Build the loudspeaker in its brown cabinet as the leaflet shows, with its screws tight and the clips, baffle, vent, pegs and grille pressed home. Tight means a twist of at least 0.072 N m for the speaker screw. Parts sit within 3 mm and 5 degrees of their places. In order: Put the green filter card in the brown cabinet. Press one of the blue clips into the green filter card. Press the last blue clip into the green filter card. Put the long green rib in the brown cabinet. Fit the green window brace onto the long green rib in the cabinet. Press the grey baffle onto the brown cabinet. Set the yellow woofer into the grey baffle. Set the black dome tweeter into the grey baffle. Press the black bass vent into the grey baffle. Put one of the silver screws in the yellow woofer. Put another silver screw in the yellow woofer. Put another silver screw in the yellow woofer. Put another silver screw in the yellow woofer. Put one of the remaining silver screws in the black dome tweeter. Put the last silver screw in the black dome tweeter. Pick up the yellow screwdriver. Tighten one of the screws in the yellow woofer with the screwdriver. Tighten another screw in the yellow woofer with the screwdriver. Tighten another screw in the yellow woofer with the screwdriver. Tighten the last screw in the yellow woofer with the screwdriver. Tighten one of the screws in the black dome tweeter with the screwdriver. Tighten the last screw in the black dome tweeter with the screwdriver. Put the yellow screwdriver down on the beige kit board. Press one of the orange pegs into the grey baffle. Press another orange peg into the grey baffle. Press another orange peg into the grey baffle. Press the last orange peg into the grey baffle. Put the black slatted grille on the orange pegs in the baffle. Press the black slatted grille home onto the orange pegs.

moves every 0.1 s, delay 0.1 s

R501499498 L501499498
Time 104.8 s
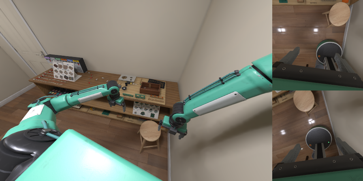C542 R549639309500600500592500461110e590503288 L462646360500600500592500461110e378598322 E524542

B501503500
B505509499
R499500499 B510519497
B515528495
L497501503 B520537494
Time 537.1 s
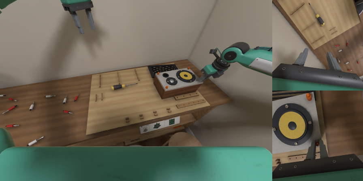C551 R605604360494598520596500527012e657544270 L438540381501600500452501412058e385514310 E500550

hold
R499498499 L506505501501502499540
R499500499500500500511 L515512504502504499540
L528522507503508499540
R500499499 L537529510505510499522e516509515
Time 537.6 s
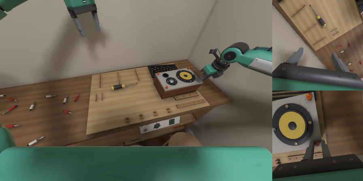C551 R605604360494598520596500527023e657544270 L442543383502600502449503414098e386515312 E500550

R500491499e499494501 L543533512505512498500e519511517
R499482501 L544532512505512498500e521513518
R495480511499500500500 L544533512505512498500e523514518
R490485525497501501540 L543533513506512498500
R485494539496501503540 L543533513505512498500
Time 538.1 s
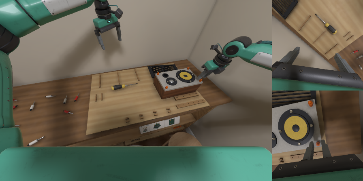C551 R604599363494598519596501526024e656541272 L465561390505599510432511427110e395521320 E500550

R483502548495502503540 L543534513505512498500
R482505551494502503540e467491555 L544533512505512498500
R481505551494502504536e463494554 L544532511506512498500
R481508550495502504500e461502552 L543531511506511498500
R482513549496502503500e458507550 L543532512505511498500
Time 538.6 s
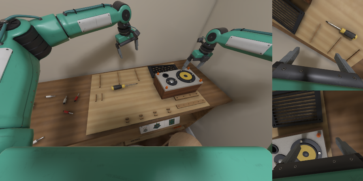C551 R596600386489599509597509523110e641536296 L486577396510598517419518443110e409530328 E500550

R483521546496502503500 L544532512505512498500
R485528543496502503500 L544533512505512498500e537520510
R486533541496502503500 L544532512506512498500
R487532538497502502500 L544531511506512498500
R489526530498501502500 L544532511505512498500
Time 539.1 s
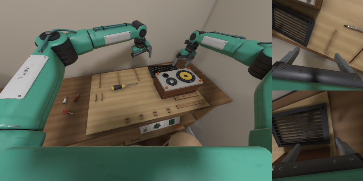C551 R587614412482598500597517518110e619544319 L512596404518596523409525466110e427540334 E500550

R492517520498501501500 L544531511505512498500
R496508509 L544531511506511498500e546527500
L542529510505511498500e546525496
L532523507504509498500e539522496
L522515505503506499500e529516494
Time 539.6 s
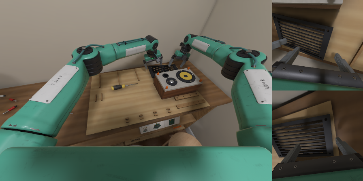C551 R584621419481598497597519517110e603553328 L534613411525593526405529488110e449554335 E500550

L509507503
L502501500501501499500
L498499499
hold
hold
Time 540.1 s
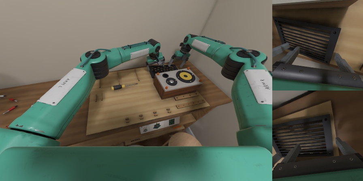C551 R584621420481598498597519516110e604553328 L538617412527592528405530492110e455558334 E500550

hold
L498498499
R499498497 L497498499
L497498499
hold
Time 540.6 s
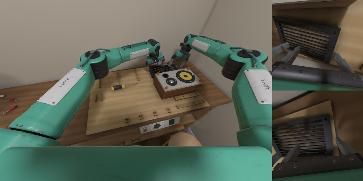C551 R584621419481598498597519516110e604553328 L538616413527592528405531492110e455558334 E500550

hold
R499506498 L498506499
R498514498 L497514499501499501500
R498518498500499500500 L497518499
R499516498 L499515498
R499508498 L499508499
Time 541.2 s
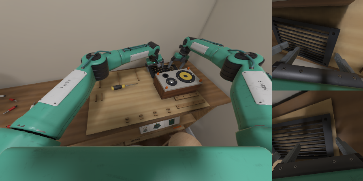C551 R584626419481598497597519517110e603556329 L537621413526592528405530492110e455560334 E500550

R499502498 L499502498
hold
hold
hold
hold
R495498498 L503498499
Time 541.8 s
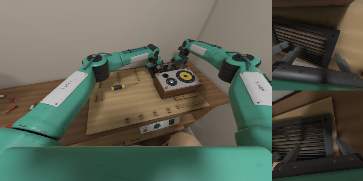C551 R584628419481598497597519517110e603557329 L537624413526592529405530492110e455562334 E500550

R491498497 L506498500
R489498497 L508499499
R491497497 L507498499
R492491497 L505492499
R492483497e497492501 L505484498e508500499
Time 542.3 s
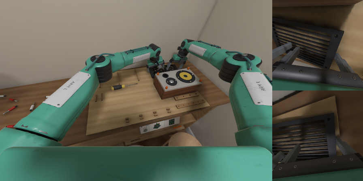C551 R582628419482598498597518517110e603557329 L539624413525593528405529491110e459562333 E500550

R492471496e498486501 L505471496e503485501
R493460496e498483500 L506460494
R493451495e500480497 L506450494
R493447493e501478496 L506448492
R493447489e504476495 L506448488500500497500
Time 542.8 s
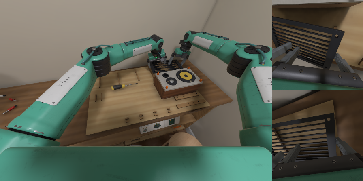C551 R582615418483598498597517517110e606547327 L540611413524593528404528491110e459552333 E500550

R495453483500498502500e511478491 L508453482
R498469469500497502500e527483481 L511470467501500496500
R501486456500497501500e539489472 L514487452501499496500
R502496449500496501500e542494468 L515498444500498496500
R502497448500496501500e539497467 L515499443500498496500
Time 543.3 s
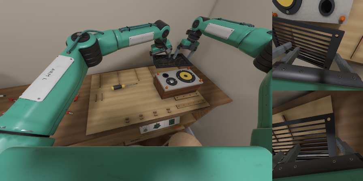C551 R584595406484599498597516519110e619536317 L542591400525592529405529489110e451540333 E500550

R501498448500496501500e535498467 L515500443501498495500
R501498448e532500467 L514500444
R501499451499496502500e528503469 L513500448500499496500
R500499456499496502500e522503474 L513500454500499496500
R498501468 L511502466500499496500
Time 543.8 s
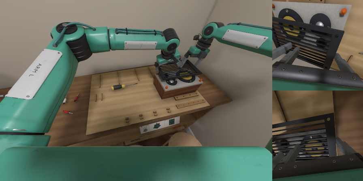C551 R588595384486599499596514523110e638534299 L547592375525592531406531485110e445533333 E500550

R496502478499498502500 L508503478
R494502488 L506502490
L505500496501501497500
hold
hold
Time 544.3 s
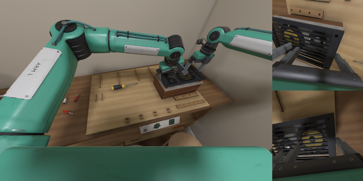C551 R590597372487599498596513526110e643535293 L550594363525592531407532482110e445532333 E500550

R492501498 L504500499
R492504499499499502500 L504504500501500497500
R492506499 L504506500
R492506498 L504505500
R493504497 L504502499
